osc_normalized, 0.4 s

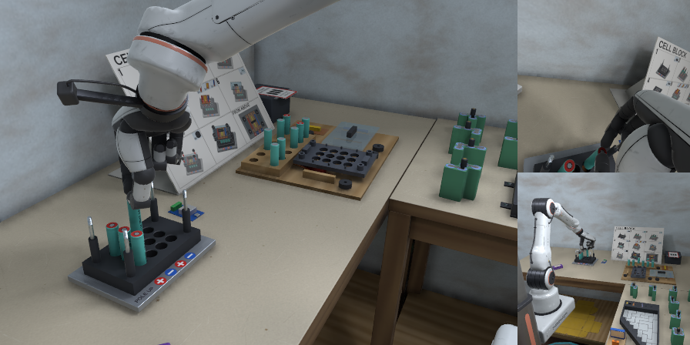R 702 62 100, 7 10 -99, 82 -57 0, 2, tips 24 49 155, 26 82 157, 9 63 92, -15 60 82, -31 58 74. Base. Camera 173 497 469, 51 -74 -44, -83 -56 0

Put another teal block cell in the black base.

[-0.011, 0.005, -0.036, -0.022, -0.016, -0.001, 1.00, 0.000, 0.000, 0.000, 0.000, 0.000, 0.000, 0.000, 0.000, 0.000, 0.000, 0.000, 0.000, 0.000, 0.000, 0.000, 0.000, 0.000, 0.000]
